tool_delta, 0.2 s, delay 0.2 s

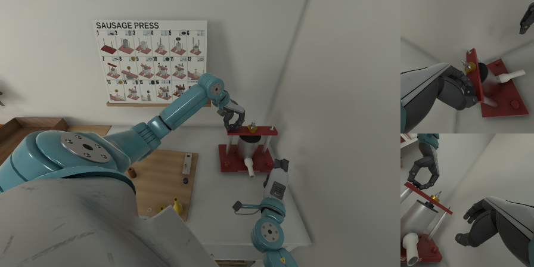R 253 469 326, 34 54 77, 37 -83 42, 40, tips 15 19 124, 21 74 125, 4 74 125. L 133 432 516, -1 100 0, -92 -1 -40, 22, tips 17 -29 124, 23 -66 125, 6 -65 124. Base. Head 47 42. Camera 627, 0 67 74, 100 0 0

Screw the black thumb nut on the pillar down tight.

R500500500500500500501t500500500m500500500 L500499499501500581485t499491498i500504499m501504499 B500500500
